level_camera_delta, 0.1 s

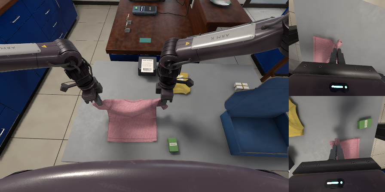R 95 567 325, 0 99 -12, -6 -12 -99, 2. L -215 568 324, 14 99 -10, -16 12 98, 3. Base. Head 0 57. Camera 705, 0 84 54, 100 0 0

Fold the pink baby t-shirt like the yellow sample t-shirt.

R500518519502503500498 L501517519501497503498
